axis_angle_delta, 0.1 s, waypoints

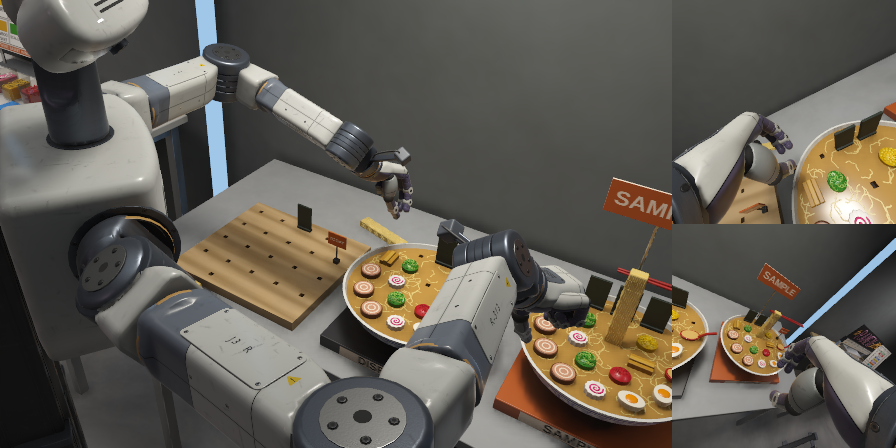R 580 -328 311, 21 2 -98, 97 9 21, 35, tips 15 22 125, 24 71 125, 7 71 125, -10 40 66, -22 39 60. L 642 159 197, 18 -19 -96, -84 -54 -5, 15, tips 15 -32 124, 23 -62 126, 7 -62 126, -10 -40 66, -21 -39 60. Base. Camera 44 -757 888, 36 74 -56, 91 -42 3

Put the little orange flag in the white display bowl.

right position: 0.1 -0.1 0.0; gripper: 3.5; thumb: 0.0 0.0 0.0; index: 0.0 -0.1 0.0; middle: 0.0 0.0 0.0; ring: 0.0 0.0 0.0; little: 0.0 0.0 0.0
left position: -5.0 6.1 -1.3; rotation: 0.87 -0.48 -0.12 1.3; gripper: 1.4; thumb: -0.1 -0.1 -0.1; index: 0.0 0.0 0.0; middle: 0.0 0.0 0.0; ring: 0.0 0.0 0.0; little: 0.0 0.0 0.0
base: 0.0 0.0 0.1
